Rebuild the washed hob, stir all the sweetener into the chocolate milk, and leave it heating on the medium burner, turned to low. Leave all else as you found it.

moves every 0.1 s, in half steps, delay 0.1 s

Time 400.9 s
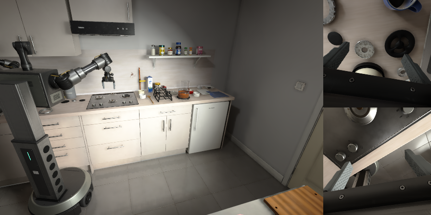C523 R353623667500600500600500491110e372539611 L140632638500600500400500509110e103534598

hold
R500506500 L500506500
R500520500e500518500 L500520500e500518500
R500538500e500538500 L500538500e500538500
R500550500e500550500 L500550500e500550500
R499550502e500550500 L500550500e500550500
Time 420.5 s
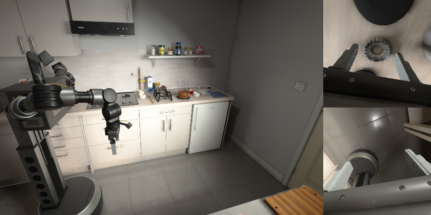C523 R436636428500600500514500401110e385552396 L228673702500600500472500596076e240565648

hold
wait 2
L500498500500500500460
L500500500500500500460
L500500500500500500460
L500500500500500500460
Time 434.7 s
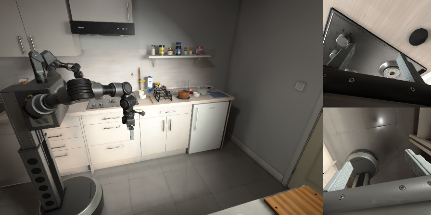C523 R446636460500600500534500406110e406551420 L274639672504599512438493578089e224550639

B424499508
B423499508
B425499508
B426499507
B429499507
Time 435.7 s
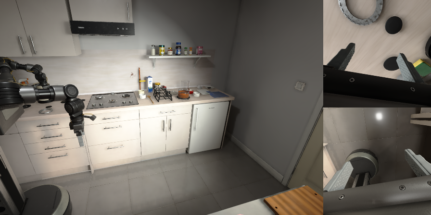C523 R379636442500600500539500408110e341551400 L194639643503599512434493575089e145550608

B449500507
B455500506
B460500506
B466500505
B472500503
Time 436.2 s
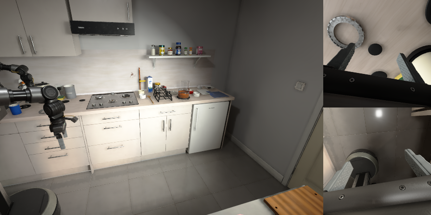C523 R357636436500600500541500409110e319551392 L168639633503599512432493573089e119550596

B477500503
B484500502
B490500501
hold
hold
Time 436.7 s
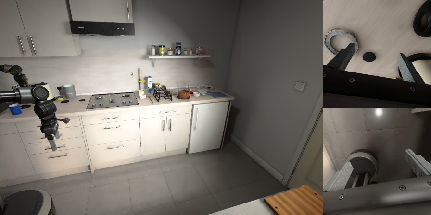C523 R349636433500600500542500409110e310551389 L159639629503599512432493573089e108550591

hold
L474502505501496498500
L439504511501490498500
L400508519502484497500
L380512529504478495500
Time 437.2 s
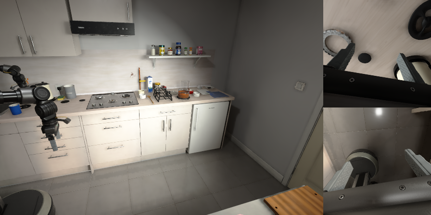C523 R350636433500600500542500409110e310551389 L152640631503599513429493570089e106550588

L371514540505476496500
L372516553505474496500
L379518567504474495500
L388522581505474494500
L405526596505474494500
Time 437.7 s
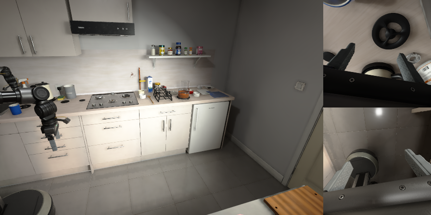C523 R350636433500600500542500409110e310551389 L124643641504599516417494555089e097551578

L418528611506474495500
L437530620505476496500
L450534625504476495500
L463540622504478495500
L473546615504480495500
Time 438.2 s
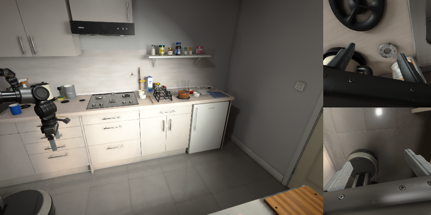C523 R350636433500600500542500409110e310551389 L104651670506598521406498534089e104563593

L481548594504484498500e592582585
L489550567504488498500
L495536536
hold
hold
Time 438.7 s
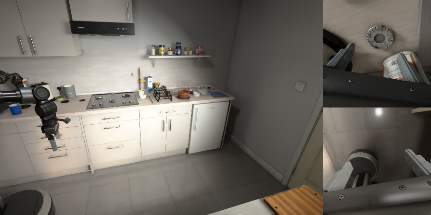C523 R350636433500600500542500409110e310552389 L099661687506597523403500525089e123581611

hold
hold
L499522502
L497542500
L500550500
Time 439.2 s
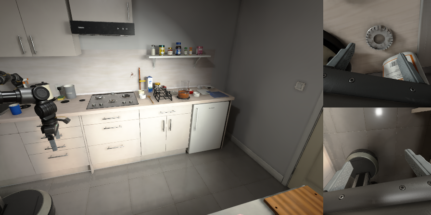C523 R350636433500600500542500409110e310552389 L099664687506597524403500525089e124583611

L500544500
L498534499
L498528499
hold
L500506500
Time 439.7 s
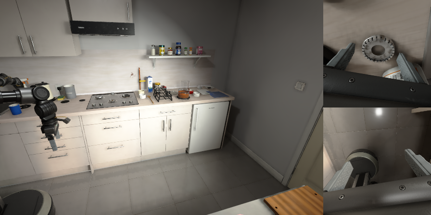C523 R350636433500600500542500409110e310552389 L099673687506597523403500525089e123588611

L500500500
hold
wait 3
L498500499
hold
hold
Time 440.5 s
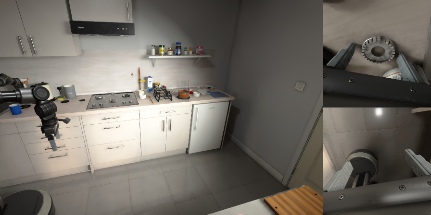C523 R350636433500600500542500409110e310552389 L099674687506597524403500525089e123588611

L500498500
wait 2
L500500500500498500460
L500500500500498500460
L500500500500500500460
L500500500500500500460
L500500500500500500460
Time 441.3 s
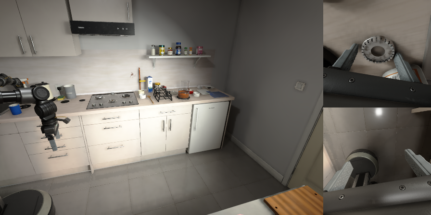C523 R350636433500600500542500409110e310552389 L099674687506597524403500524069e123588611

L500500500500500500490
L500488500500500500490
L500468500500500500490
L498440499
L498414496
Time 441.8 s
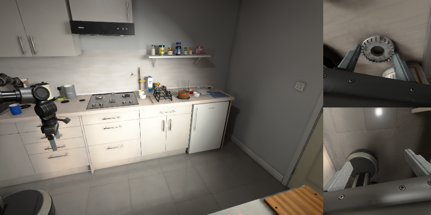C523 R350636433500600500542500409110e310552389 L099671688506597524403500524065e123587611

L508410486500506500500
L526422472500516500500
L551448449498530499500
L572474424498544499500
L586492407500554497500
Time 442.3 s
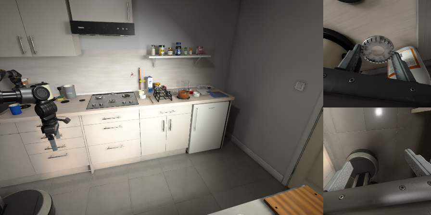C523 R350636433500600500542500409110e310552389 L103653683507597523406499533065e117572606

L595498399500560497500
L597500395498560499500
L597502395498560499500
L597502395498560499500
L597502395498560496500
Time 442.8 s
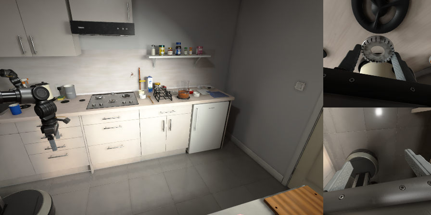C523 R350636433500600500542500409110e310552389 L125652659516597517432499573065e102561590

L595502394497560498500
L594502396497560498500
L584502406498552499500
L566502427500540497500
L542502454498526499500
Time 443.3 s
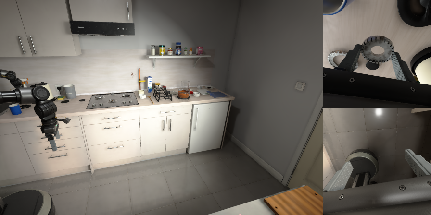C523 R350636433500600500542500409110e310552389 L147652635522597507474499597065e100556584

hold
L506500495
hold
L501500498
hold
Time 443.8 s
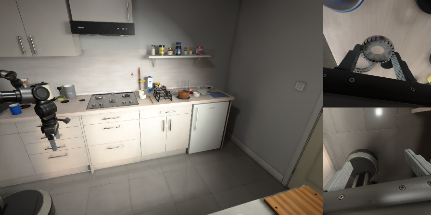C523 R350636433500600500542500409110e310552389 L153652629523597503485500599065e100556585

hold
B501500500
B505500499
B511500499
B519500498
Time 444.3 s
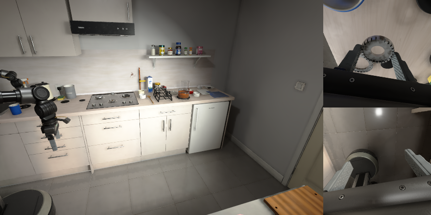C523 R350636433500600500542500409110e310552389 L153652629523597503485500599065e101556585

L504500501500500500500 B525500497
B532500496
B537500496
B543500496
B548500495
